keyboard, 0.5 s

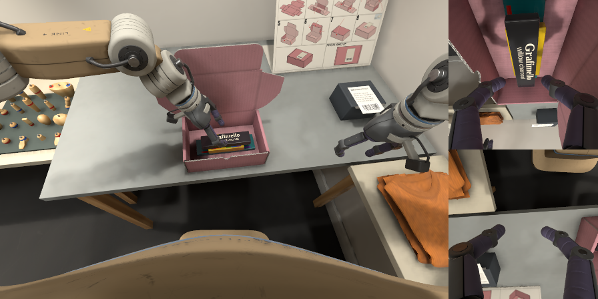R 306 408 226, 0 99 11, -100 0 -1, 50, tips 0 -34 146, 0 33 146. L -7 469 327, 46 88 6, -11 0 99, 50, tips 0 34 146, 0 -33 147. Base. Head 0 60. Camera 564, 0 87 50, 100 0 0

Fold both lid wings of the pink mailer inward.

L> a89 r43 s23 i1 z5
